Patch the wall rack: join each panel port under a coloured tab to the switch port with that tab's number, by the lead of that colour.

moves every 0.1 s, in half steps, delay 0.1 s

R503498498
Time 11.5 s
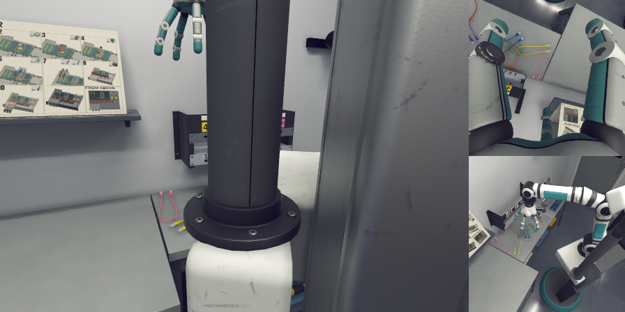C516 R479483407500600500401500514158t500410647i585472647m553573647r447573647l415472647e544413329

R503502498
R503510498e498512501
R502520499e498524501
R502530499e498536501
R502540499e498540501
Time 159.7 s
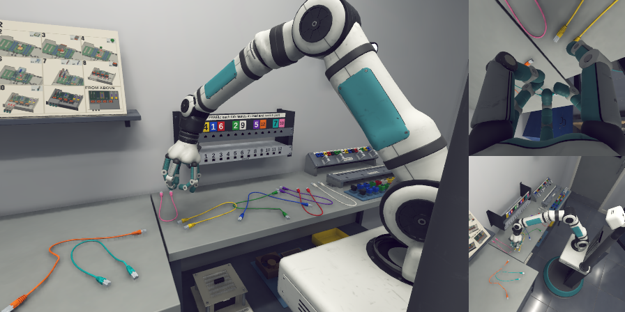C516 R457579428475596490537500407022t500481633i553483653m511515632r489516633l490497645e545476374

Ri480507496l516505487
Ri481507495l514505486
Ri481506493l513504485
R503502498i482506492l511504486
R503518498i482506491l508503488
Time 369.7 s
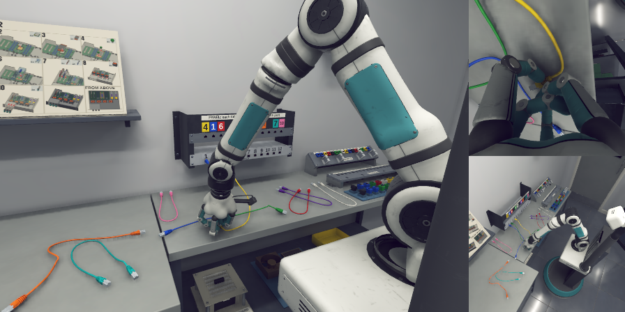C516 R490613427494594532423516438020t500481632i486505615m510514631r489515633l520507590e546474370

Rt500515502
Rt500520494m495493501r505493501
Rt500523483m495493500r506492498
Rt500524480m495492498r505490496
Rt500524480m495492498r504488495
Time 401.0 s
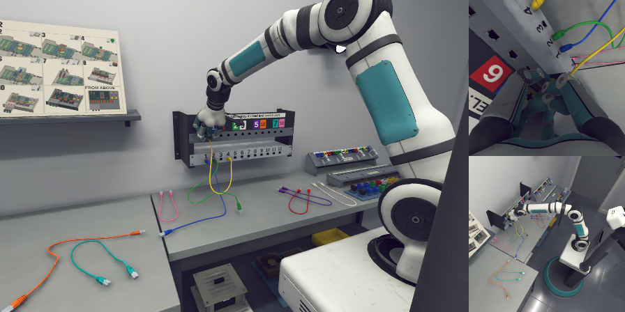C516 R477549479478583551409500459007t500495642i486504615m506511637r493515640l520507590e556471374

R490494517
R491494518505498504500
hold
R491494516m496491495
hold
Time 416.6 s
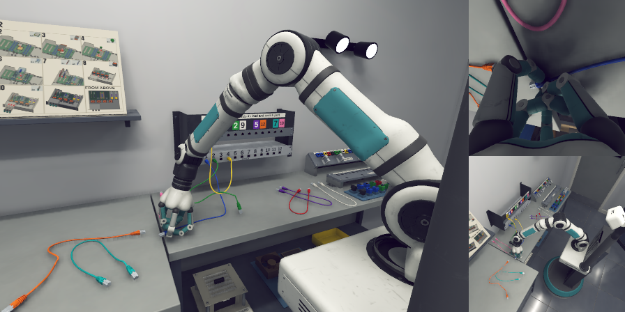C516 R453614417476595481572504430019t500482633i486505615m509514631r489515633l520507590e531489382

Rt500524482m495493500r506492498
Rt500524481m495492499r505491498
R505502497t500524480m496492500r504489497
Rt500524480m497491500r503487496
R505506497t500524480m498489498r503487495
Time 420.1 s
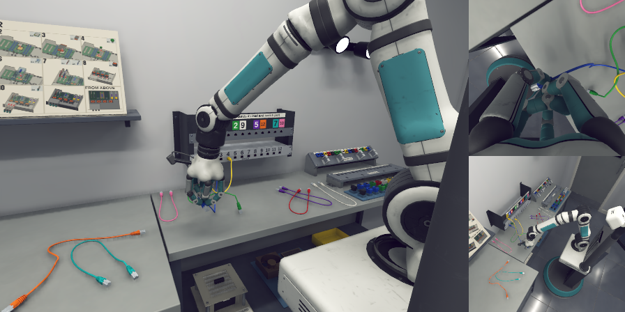C516 R480583412485598510579506561005t500496641i486505615m505510639r492515642l520507590e560465358

R546466510513438494500
R542466512513438494500
R539464515512438492500
R535462520513438491500
R530460523513438491500
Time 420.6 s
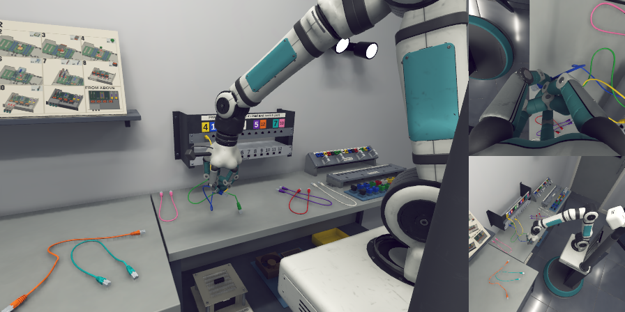C516 R491574416483598512533494594005t500496640i486505615m505510639r492515642l520507590e571462352

R527460525514438493500
R525460526514438493500
R524460528515440490500
R524460528515440490500
R524460525515438490500
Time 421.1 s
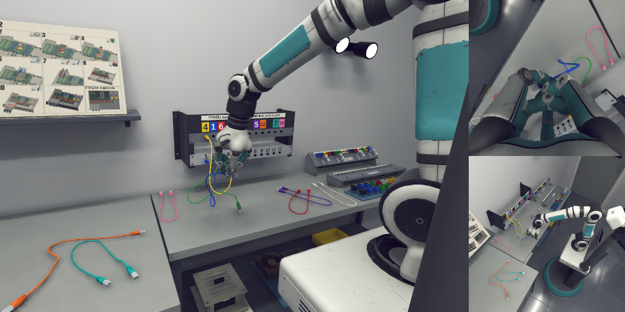C516 R498564423483597515476481595005t500495641i486505615m505510639r492515642l520507590e576461349

R524460525515438490500
R525460526514438488500
R522458529514440488500
R517462529514440488500
R511466531515438487500
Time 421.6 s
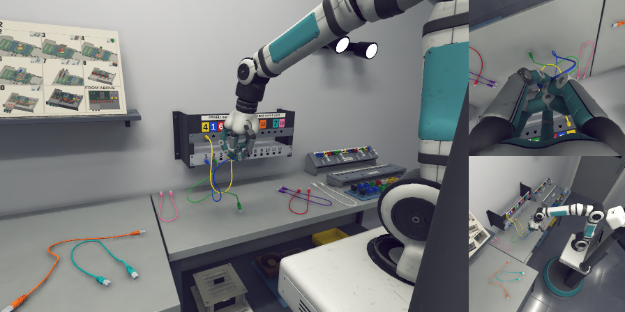C516 R504553430482597518428475564005t500496641i486505615m505510639r492515642l520507590e579461347

R504468534515438487500
R497470538514438488500
R494472541513440487500
R491472540514440488500
R490472538514440488500
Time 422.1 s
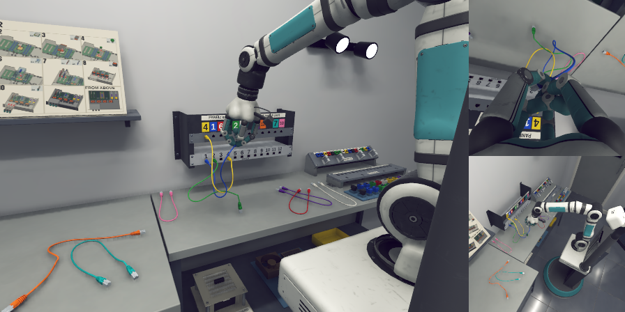C516 R504545440482596521403480511005t500496640i486505615m505510639r492515642l520507590e577461350

R491472540514440485500
R486476548514440485500
R482484556514440485500
R477500569513450487500
R471512575512462489500
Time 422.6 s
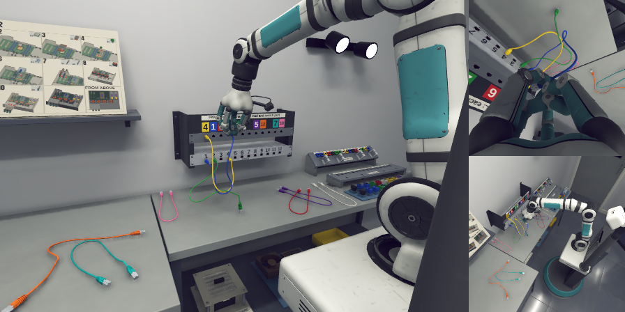C516 R499539452483596523410494456005t500495641i486505615m505510639r492515642l520507590e571463358

R472520570509476492500
R478522556507486496500
R486520543
R489518534503498501500
R490520531
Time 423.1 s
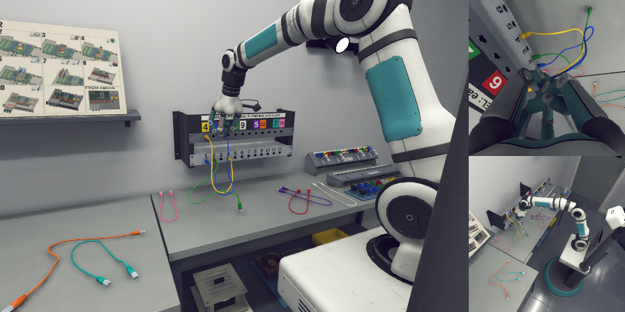C516 R492544469484595525422504438005t500496641i486505615m505510639r492515642l520507590e562468372

R489520529
R491514523
R494508516
R498504511
R498502508
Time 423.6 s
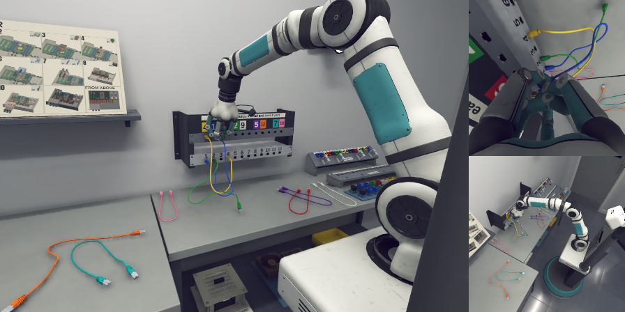C516 R489549476484595526422504438005t500496640i486505615m505510639r492515642l520507590e558472378

hold
hold
hold
hold
R503498501
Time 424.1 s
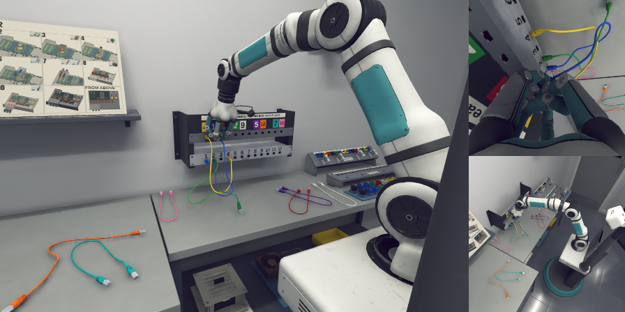C516 R488550477484595526422504438005t500495641i486505615m505510639r492515642l520507590e557473379

hold
hold
hold
R501498502498500501500
R499498506
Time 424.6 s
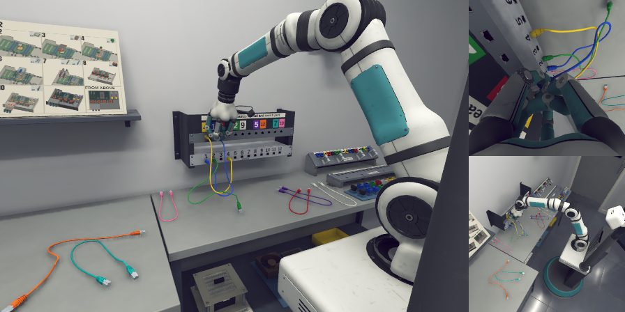C516 R488550478484595526422504438005t500496641i486505615m505510639r492515642l520507590e557473379

R498498508498500504500
R499496506
R501496504
R501498504
R501500504
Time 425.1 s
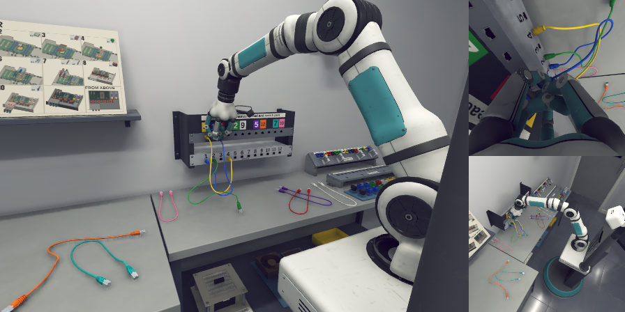C516 R487549479482595525422502438005t500496640i486505615m505510639r492515642l520507590e556474381

R501500504
R502500503
R506500501
R506500501
R506500501
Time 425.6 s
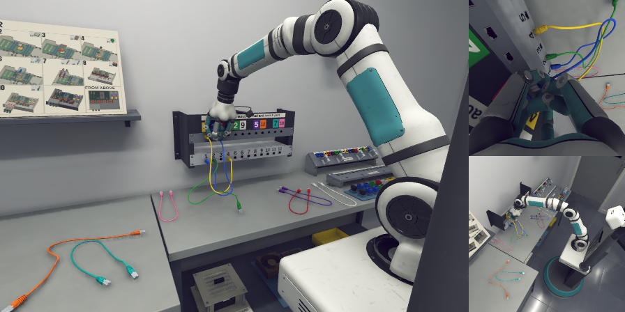C516 R487550480482595525422502438005t500495640i486505615m506510639r492515642l520507590e556475382

R507500500
R508500502
R508498502
hold
R506498501
